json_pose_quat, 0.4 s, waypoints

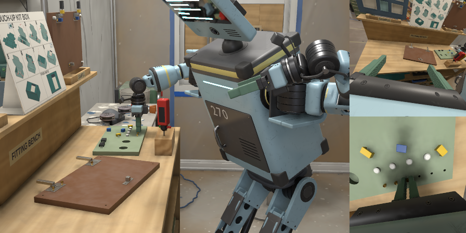R 155 -634 34, 0 0 -100, -55 -84 0, 8. L 330 331 397, 61 -69 -39, -75 -66 -1, 110. Base. Camera 1011 1200 600, -48 -84 -24, -87 50 0
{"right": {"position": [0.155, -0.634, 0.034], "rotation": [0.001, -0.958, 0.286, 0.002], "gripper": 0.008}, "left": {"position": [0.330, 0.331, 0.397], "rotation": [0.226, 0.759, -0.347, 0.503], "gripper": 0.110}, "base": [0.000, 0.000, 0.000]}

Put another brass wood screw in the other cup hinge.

{"right": {"position": [0.155, -0.633, 0.047], "gripper": 0.000}}
